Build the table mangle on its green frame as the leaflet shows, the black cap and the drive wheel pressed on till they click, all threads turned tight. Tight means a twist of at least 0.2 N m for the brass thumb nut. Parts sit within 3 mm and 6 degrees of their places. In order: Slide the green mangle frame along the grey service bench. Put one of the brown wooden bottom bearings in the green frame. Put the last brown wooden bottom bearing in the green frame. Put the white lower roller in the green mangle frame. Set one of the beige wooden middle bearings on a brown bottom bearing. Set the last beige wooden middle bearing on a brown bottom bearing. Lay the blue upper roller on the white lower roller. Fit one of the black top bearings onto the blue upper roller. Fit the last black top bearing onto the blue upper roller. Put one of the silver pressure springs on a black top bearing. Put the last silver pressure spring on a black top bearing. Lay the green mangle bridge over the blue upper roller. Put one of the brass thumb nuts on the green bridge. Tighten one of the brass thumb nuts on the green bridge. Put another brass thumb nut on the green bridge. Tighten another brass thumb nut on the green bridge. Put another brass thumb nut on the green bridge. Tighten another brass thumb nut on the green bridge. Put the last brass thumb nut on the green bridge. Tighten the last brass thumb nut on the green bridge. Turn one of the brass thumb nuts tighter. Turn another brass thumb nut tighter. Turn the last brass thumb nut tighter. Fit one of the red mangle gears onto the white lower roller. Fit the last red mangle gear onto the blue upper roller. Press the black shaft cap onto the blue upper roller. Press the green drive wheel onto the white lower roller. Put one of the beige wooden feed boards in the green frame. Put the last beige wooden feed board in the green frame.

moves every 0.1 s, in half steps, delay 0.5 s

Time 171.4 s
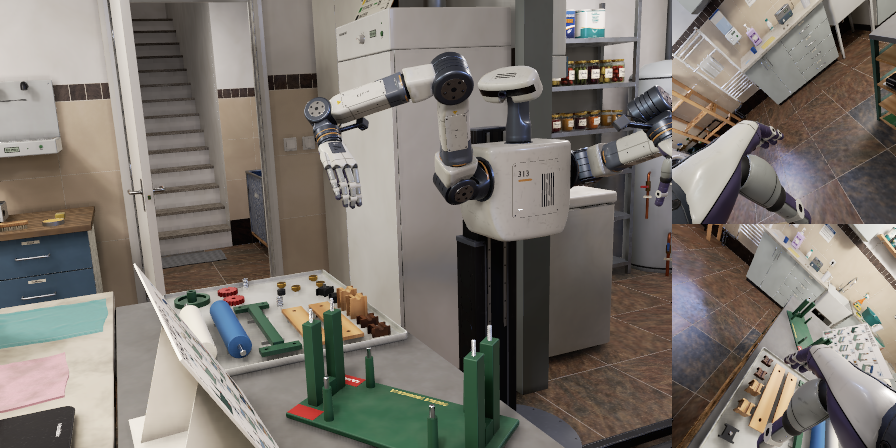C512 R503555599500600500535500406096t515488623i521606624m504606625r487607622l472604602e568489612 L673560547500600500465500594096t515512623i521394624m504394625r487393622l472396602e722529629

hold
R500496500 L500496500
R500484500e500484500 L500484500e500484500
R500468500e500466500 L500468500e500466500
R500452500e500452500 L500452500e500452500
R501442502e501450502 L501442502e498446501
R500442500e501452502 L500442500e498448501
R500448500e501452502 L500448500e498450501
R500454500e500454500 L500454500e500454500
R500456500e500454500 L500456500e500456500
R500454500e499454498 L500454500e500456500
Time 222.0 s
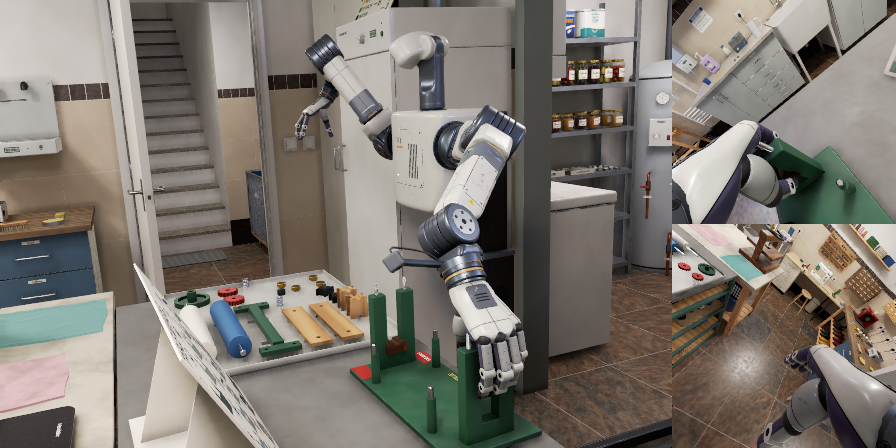C512 R479528800500600500407500464096t515488623i521606624m504606625r487607622l472604602e493462735 L545598444500600501467499594024t514473624i522434625m504435626r487436621l472438609e573519536

Lt500502500i500498500m500498500r500498500l500498500
Lt500504500i500496500m500496500r500496500l500495500
Lt500507500i500492499m500490499r500490500l500489501
Li500492500m500492500l500488500
Lt501503500i499496500l500490500
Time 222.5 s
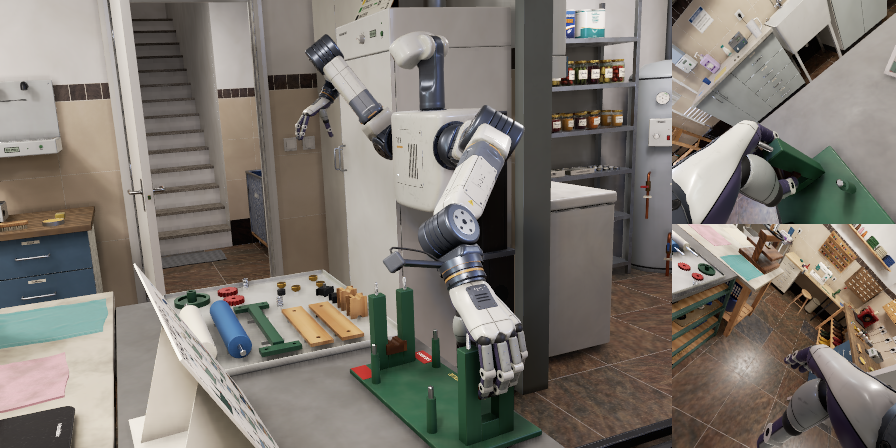C512 R480528800500600500407500464096t515488623i521606624m504606625r487607622l472604602e493462735 L545598444500600501467499594024t514474624i522434625m504435626r487436621l472438609e573519536

Lm500499500
L500482500
L500450500
L500418500
L501400502
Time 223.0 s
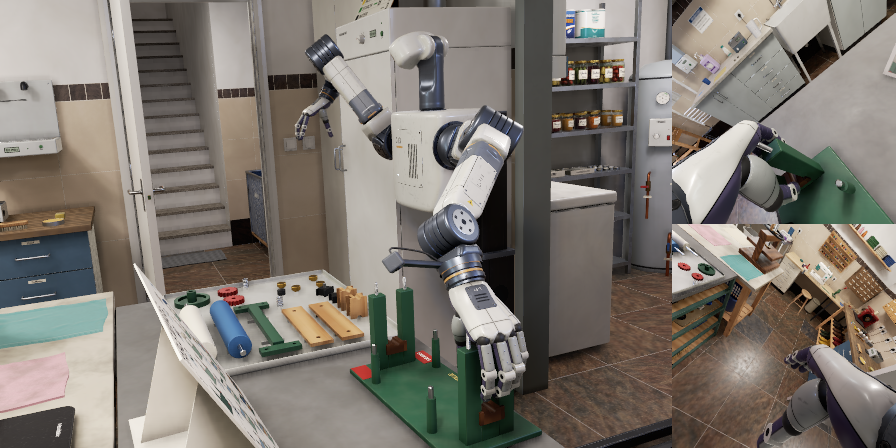C512 R479528800500600500407500464096t515488623i521606624m504606625r487607622l472604602e493462735 L545598444500600501467499594041t514481624i522425625m504425626r488426621l472426610e573520536

L501402502
L501418502
L500446500
L500474500
hold
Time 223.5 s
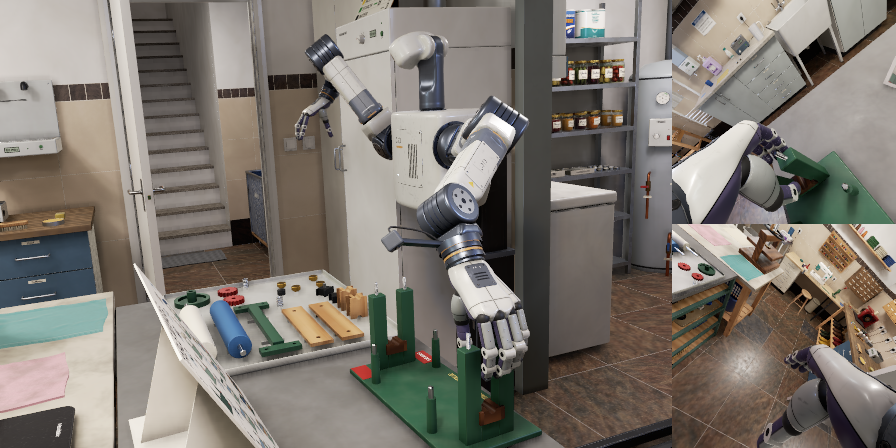C512 R479528800500600500407500464096t515488623i521606624m504606625r487607622l472604602e493462735 L545588444500600501467500594040t515481624i521426625m504425626r488425621l472423609e575515537

hold
hold
L497496532500510500500t500508500i500491500m500492500r500491500l501494500
L495494563500520500500
L491490588500530500500i500493500l500494500e602458520
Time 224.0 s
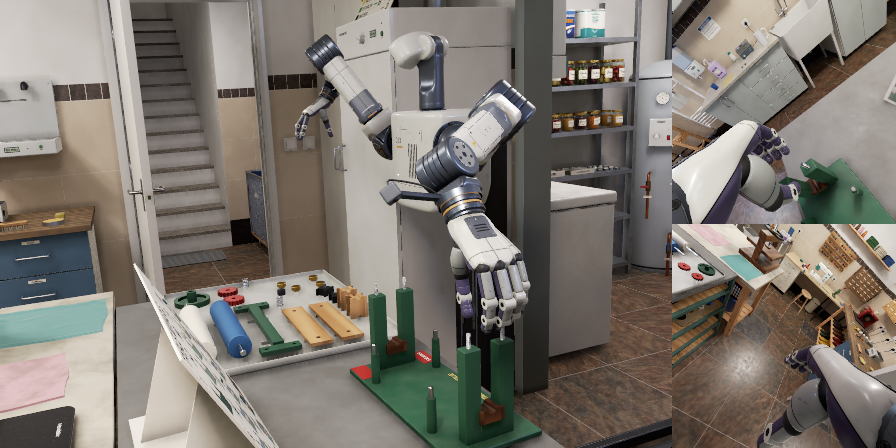C512 R479528800500600500407500464096t515488623i521606624m504606625r487607622l472604602e493462735 L545573444500600501467499594040t515481624i521426625m504425626r488425621l472423609e578508538

L491490597500532500500l500496500e587454526
L489490601500532500500e576452532
L482490614500538500500l500499500e570448538
L476490631503544501500e567446545
L469490647503550501500e558444549
L462492655503552501500e547450547
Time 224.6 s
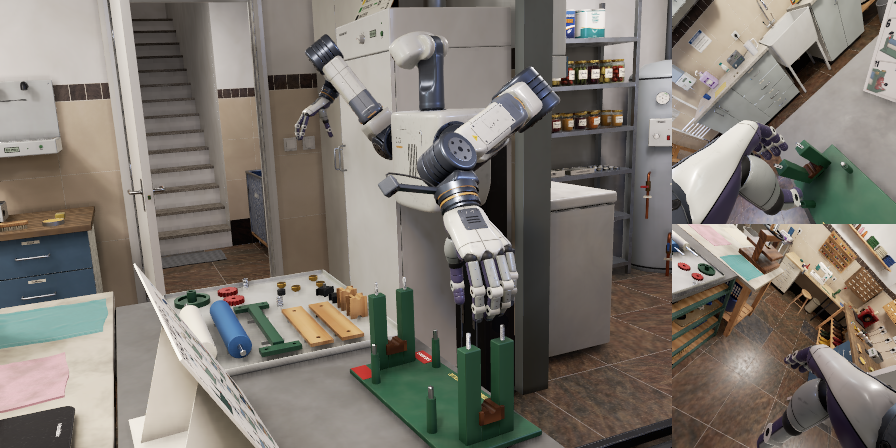C512 R480528800500600500407500464096t515488623i521606624m504606625r487607622l472604602e493462735 L544572456501600500480500598056t515488624i521417626m504418626r488417621l473417609e591503540

L454494653502554499500e534462538
L443496646502552499500e522474526
L430500639502552499500e507488512
L417504633503552501500e491500496
L407508627503550501500e473512481
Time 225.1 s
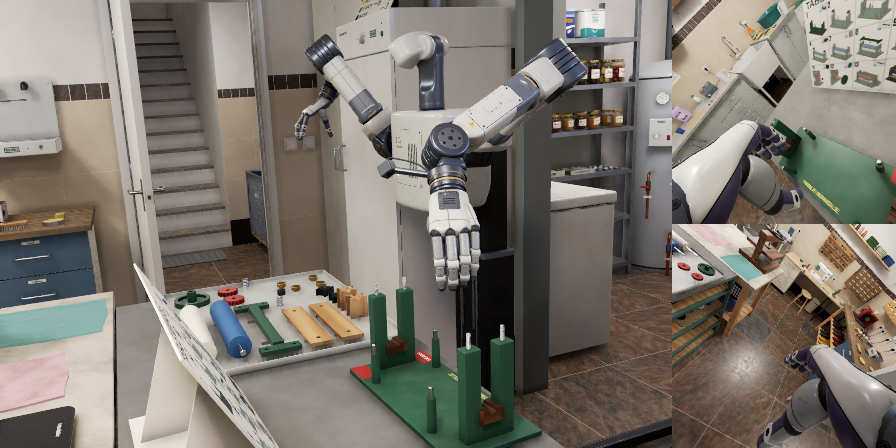C512 R479528800500600500407500464096t515488623i521606624m504606625r487607622l472604602e493462735 L539570486500600499515500599057t515489624i521417626m504417626r488416621l473415609e607490549

L398512619503548501500e451522466
L386516607500546500500e426524459
L376518594500542500500e398514464
L367522581501538502500e373498476
L360524569503534501500e355488493
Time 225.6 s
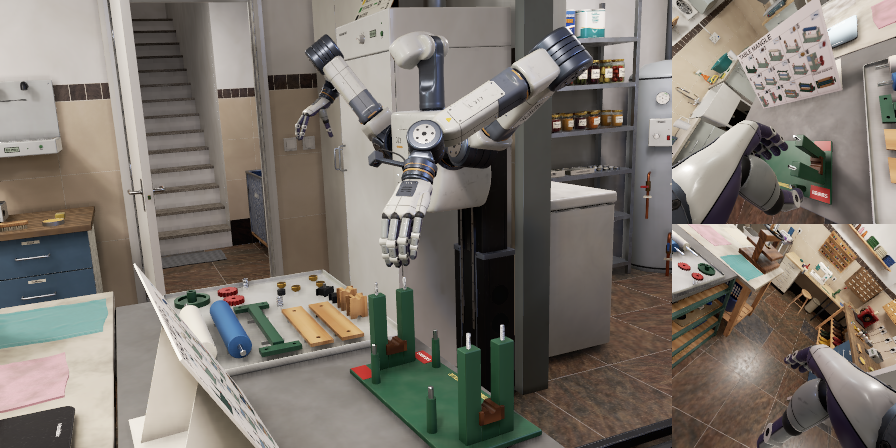C512 R479528800500600500407500464096t515488623i521606624m504606625r487607622l472604602e493462735 L524569520501600499555500584057t515489624i521417626m504417626r488416621l473415609e612485555

L354528559503530501500e344490506
L348532548501528502500e345510508
L344534537501524502500e357538504
L342536526502520503500e364558504
L342538514502516503500e371568512
